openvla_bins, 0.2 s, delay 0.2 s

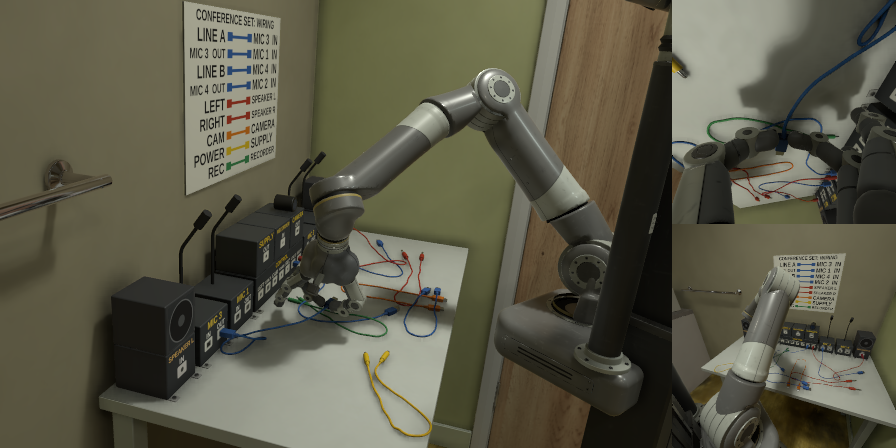R -20 172 1168, -8 77 64, -91 -32 27, 10, tips 0 -18 158, 30 95 175, 0 15 160, -30 96 176. Camera 574, 7 -95 -30

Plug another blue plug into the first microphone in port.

134 130 114 133 72 109 0 128 130 127 128 128 128 128 125 126 128 128 128
